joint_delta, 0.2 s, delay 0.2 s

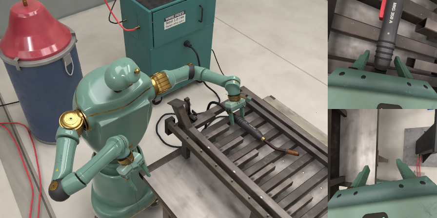R joints 90 40 -59 133 -155 123 28, 486 -114 940, 44 21 -88, 24 -96 -11, 76. L joints -30 58 57 110 -128 94 -33, 389 568 818, 43 -9 -90, 3 -99 11, 70. Torso joints 186. Camera 1294 -546 2247, -59 41 -69, 58 81 -2

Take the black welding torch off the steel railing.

L505498488498499488503500
